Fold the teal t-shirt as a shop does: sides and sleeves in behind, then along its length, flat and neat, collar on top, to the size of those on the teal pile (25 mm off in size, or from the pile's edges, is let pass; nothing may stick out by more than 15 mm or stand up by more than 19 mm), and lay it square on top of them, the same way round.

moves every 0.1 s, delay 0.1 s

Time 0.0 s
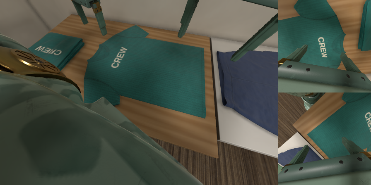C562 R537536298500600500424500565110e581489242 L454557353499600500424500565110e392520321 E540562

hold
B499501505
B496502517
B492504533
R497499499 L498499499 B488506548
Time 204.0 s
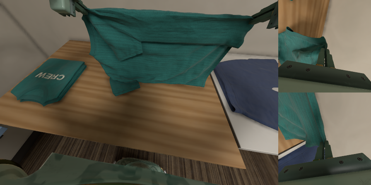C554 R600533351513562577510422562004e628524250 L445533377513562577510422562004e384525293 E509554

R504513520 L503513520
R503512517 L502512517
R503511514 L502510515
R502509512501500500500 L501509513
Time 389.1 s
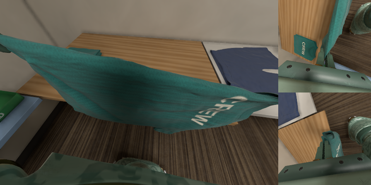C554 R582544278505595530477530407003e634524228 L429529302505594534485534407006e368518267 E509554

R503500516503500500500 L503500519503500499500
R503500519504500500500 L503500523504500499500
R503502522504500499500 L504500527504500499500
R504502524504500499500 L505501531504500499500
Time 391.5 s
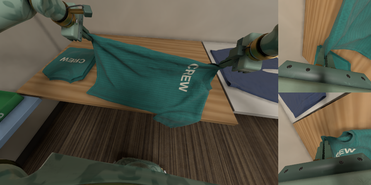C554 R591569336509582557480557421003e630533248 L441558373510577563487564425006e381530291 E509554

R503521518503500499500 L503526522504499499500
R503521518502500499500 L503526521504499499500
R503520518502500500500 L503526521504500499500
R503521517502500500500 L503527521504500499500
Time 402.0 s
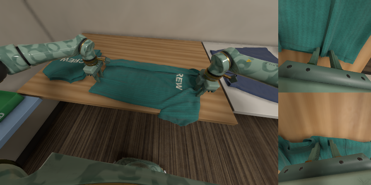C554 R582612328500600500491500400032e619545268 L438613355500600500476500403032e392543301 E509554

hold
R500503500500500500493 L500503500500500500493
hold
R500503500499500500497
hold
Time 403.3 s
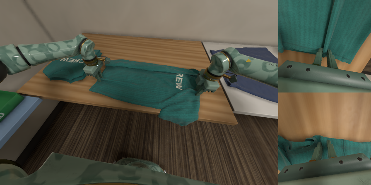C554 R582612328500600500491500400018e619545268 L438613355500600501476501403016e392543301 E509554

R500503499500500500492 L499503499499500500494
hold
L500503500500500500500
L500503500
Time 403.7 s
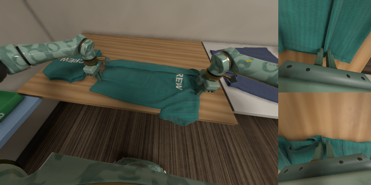C554 R582612328500600501491501400011e619545268 L438613355500600500476500403011e392543301 E509554

R500504499499500500496 L500503500500500500496
hold
R500503499499500500497 L500503499500500500497
hold
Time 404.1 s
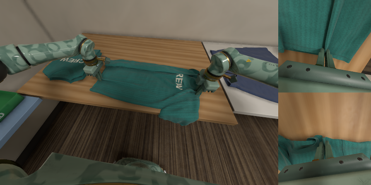C554 R582612328500600500491500400007e619545268 L438613355500600500476500403005e392543301 E509554

R500503499500500500500
hold
hold
hold
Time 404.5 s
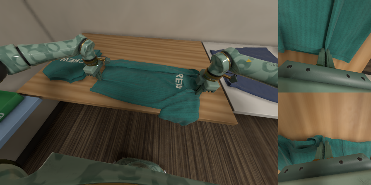C554 R582612328500600501491501400005e619545268 L438613355500600501476501403003e392543301 E509554

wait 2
R501501500 L499500499
R501497500500500500500 L499497499
R501492499501500500500 L500491499501499500500
R501486499502500500500 L500485499
R501482499502500500500 L499481499502500499500
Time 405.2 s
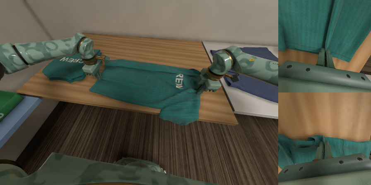C554 R582610328500600501491501400005e620544267 L438610355500600502477502403003e391542300 E509554

R501479500502501499500 L499479499502500499500
R502478500502501499500 L499478499502499500500
R502478500503501500500 L499477500502499500500
R502479500503500500500 L499477499502499500500
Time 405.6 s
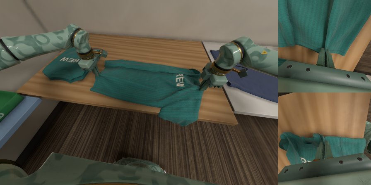C554 R583601328501600505490505401005e621540265 L437602355501600504477505403003e389539299 E509554

R502479500502500499500 L500477499503500500500
R501481499502500499500 L499480499502500500500
R501483499502501500500 L499484500502499499500
R501488500 L500488500
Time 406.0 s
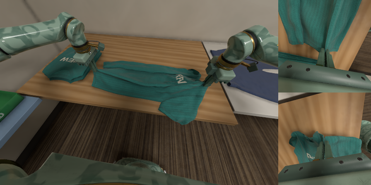C554 R583593328501600508490508401005e622536264 L437593355501600508478508403003e387535297 E509554

R500492500501500500500 L500491499501500500500
R500496500 L500495499
hold
hold
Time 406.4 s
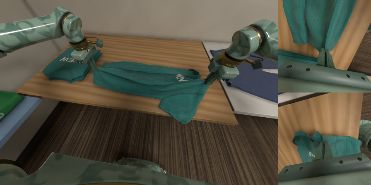C554 R584590328501600509489509401005e623535263 L437590355502600509478509403003e387533297 E509554

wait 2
R500499499
hold
L500499500
R500495500501500500500 L500495500501500500500
R500489500 L499489500502499500500
R500483499502501499500 L499483499502499499500
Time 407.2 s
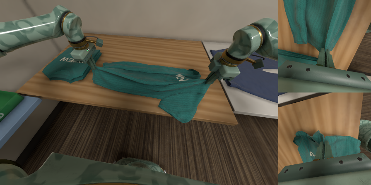C554 R584588328501600510489510401005e623535263 L437588355502600510478510403003e387533297 E509554

R500478499503501499500 L500478499503499499500
R501472499504501500500 L500473499504499499500
R501467500505501500500 L500467498504499499500
R501463499505501499500 L499462497505499499500
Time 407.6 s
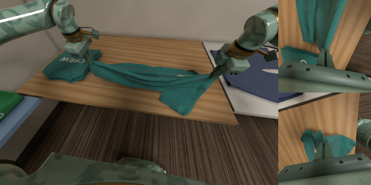C554 R584578328502599515488515402005e623531261 L437578355503599514480515403003e385530295 E509554

R501460498505501499500 L498460496506499499500
R501457497506501499500 L498458496506499499500
R500458496506501499500 L499458495506499499500
R501459496506501499500 L499459495505498499500
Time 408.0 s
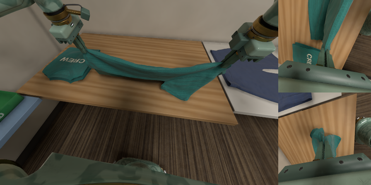C554 R584561327504597523487523404005e624524259 L437561354504597523482523404003e383524292 E509554

R501459496506501500500 L498460495505498499500
R501459496506501500500 L498459494506499499500
R501460495506502499500 L498459493506499499500
R501460495506501499500 L498461492506499499500
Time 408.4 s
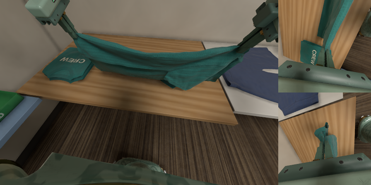C554 R585544326505595531485531406005e624518256 L436544352506595531484531406003e383517289 E509554

R501461494506500499500e498481491 L498462492506499499500
R500461492506500499500 L498461490507500499500
R499461490507501499500 L498461488507500500500
R499461488507501499500 L497462486506500500500
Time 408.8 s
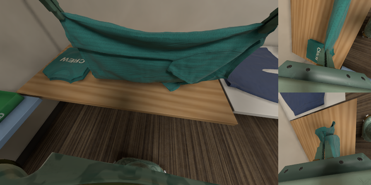C554 R585527323506592539485540409005e623510253 L435527348507592540486540410003e382512286 E509554

R499462486506500499500 L497462485506500499500
R499462483506500499500 L497462483507500499500
R498462481507500498500 L496463481507500499500
R498463480507500498500 L496463480506500499500
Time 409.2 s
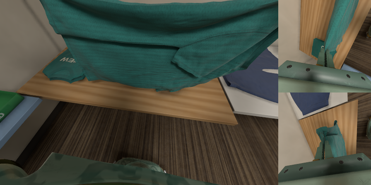C554 R584511317508587548486549414005e622503248 L434511341508587548486549414003e381506281 E509554

R497463479506500499500 L496463479506500499500
R497463478506500499500 L496464477506500499500
R497465477506500499500 L496465476506500499500
R497468477506500499500 L496468477506500499500
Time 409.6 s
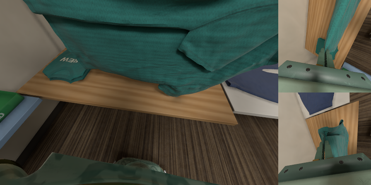C554 R583495308509582556487557419005e620497243 L432495332509583556487557419003e381500276 E509554

R498471479506500499500 L497472479506500500500
R498475482505500499500 L497476482505500500500
R498480485504500500500 L498480485504500500500
R499485488 L498486489
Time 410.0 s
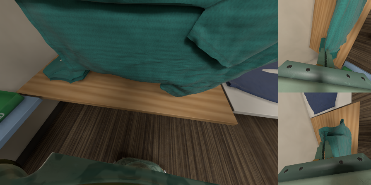C554 R582484300510578562488563423005e619492237 L431484324510578562487563423003e381495270 E509554

R499490491502500499500 L498490492502499499500
R499494496 L499494496
hold
hold
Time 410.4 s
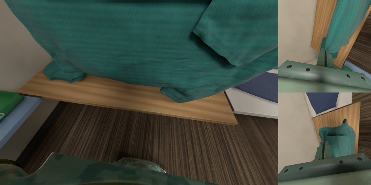C554 R581480297510576564488565425005e618490235 L430480321510576564488565425003e381493268 E509554

R501500500
hold
hold
L499499499
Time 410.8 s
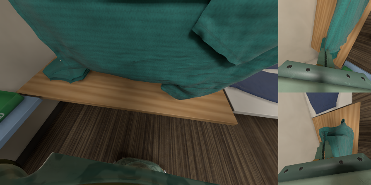C554 R581480297510576564488565425005e618489234 L430480321510576564488565425003e381493268 E509554

hold
hold
hold
hold
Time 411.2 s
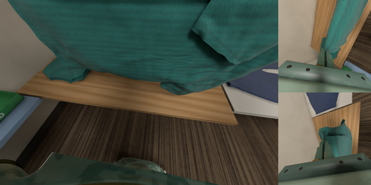C554 R581480297510576564488565425005e618489234 L430480321510576564489565425003e381493268 E509554

hold
hold
hold
hold
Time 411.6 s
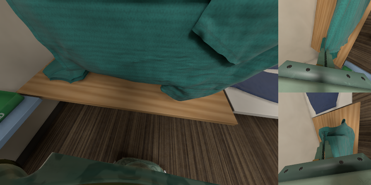C554 R581480297510576564488565425005e618489234 L430480321510576564489565425003e381493268 E509554

hold
hold
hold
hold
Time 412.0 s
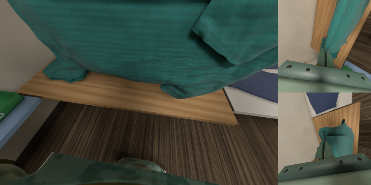C554 R581480297510576564488565425005e618489234 L430480321510576564488565425003e381493268 E509554

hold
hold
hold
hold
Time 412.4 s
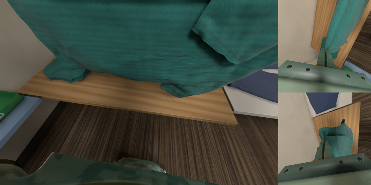C554 R581480297510576564488565425005e618489234 L430480321510576564488565425003e381493268 E509554

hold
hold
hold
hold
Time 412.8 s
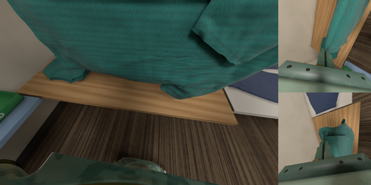C554 R581480297510576564488565425005e618489234 L430480321510576564488565425003e381493268 E509554

R500500495 L499500496
R500500491 L499500492
R499500487 L498500487
R499501483 L497501483
R499503479 L495503479
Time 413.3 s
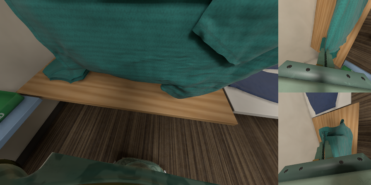C554 R581481294510576564488565425005e618490233 L430481318510576564489565425003e380494266 E509554

R499505476500501501500 L495504476500501501500
R499506476e506507493 L495506477
R499508478e506508495 L496508479
R500510484e506508495 L496510483
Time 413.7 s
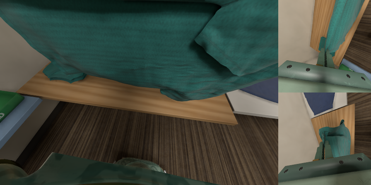C554 R581483284510576564487565425005e621492229 L428482309510576564487565425003e377496264 E509554

R500510488499500500500 L497510488499500500500
R500512492497500500500 L498512493497500500500
R501514495495500501500 L499514496495500501500
R501517498494500501500 L499516497494500501500
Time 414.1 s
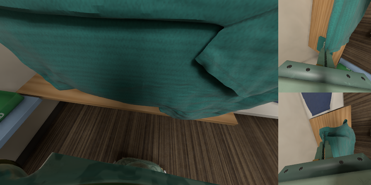C554 R580487279510577563487564424005e623495227 L427487304511577563487563424003e374500263 E509554

R501518498494500501500 L499518498494500501500
R501521497494500501500 L499521498493499501500
R501523497494500501500 L499524497493499501500
R501526497493500501500 L499526497494500502500
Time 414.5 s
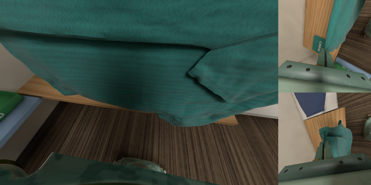C554 R581495278509583555486556418005e625498228 L426495303509583555487556418003e373503264 E509554

R501528497493500501500 L499528498494500502500
R501530498494500501500 L499530498493500501500
R501532498494500501500 L499532498493500501500
R500534497493500500500 L499534498494500501500
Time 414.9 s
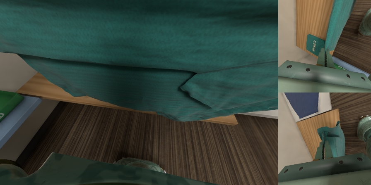C554 R581508277507588547485548414005e628505229 L426507302507588547486547413003e371509265 E509554

R500536497493500500500 L498536498494500501500
R500536498494500501500 L498536498494500501500
R500534498494500501500 L499534498494500501500
R501530498495500501500 L500530498495500501500
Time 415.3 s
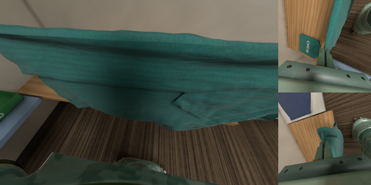C554 R581523276506592539485540409005e631512229 L426523301506592539485539409003e368517265 E509554

R500526498496500501500 L499526499496500500500
R500520498497500501500 L499520499497500500500
R500514498498500500500 L499514499498500501500
R500507499 L500507499
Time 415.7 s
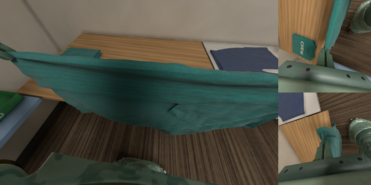C554 R581534276505594533484534407005e633519228 L425534301506594533485534407003e365523263 E509554

L500501500499500500500
hold
hold
hold
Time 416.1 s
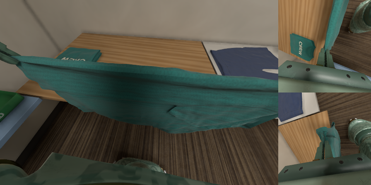C554 R581537276505594533485533407005e633519228 L425536301505595532484532407003e365524263 E509554

hold
hold
hold
hold
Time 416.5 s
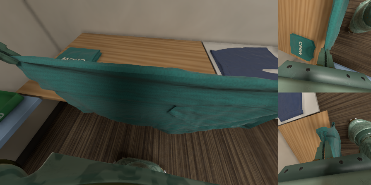C554 R581537276505594532485533407005e633519228 L425536301505595532484532407003e365524263 E509554

hold
hold
R501503502 L500503501
R501508504499500500500 L500508503
R501513506 L500514506
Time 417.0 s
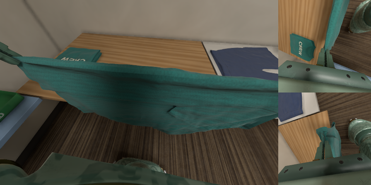C554 R581538276505594532485533407005e633520228 L426537301505595532484532407003e365524263 E509554

R501517508499500500500 L501519508
R502521511499500500500 L502522511499499501500
R502523514499500500500 L502523514
R502522517499500500500 L502522516499500500500
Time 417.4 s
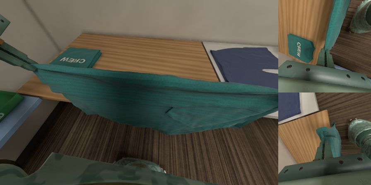C554 R581546280505595530484531406005e634523229 L426546305504595531485531406003e365527263 E509554

R502518517499500500500 L502519517499500500500
R503516518 L502516518
R503514520 L503514520
R503513522 L503513521
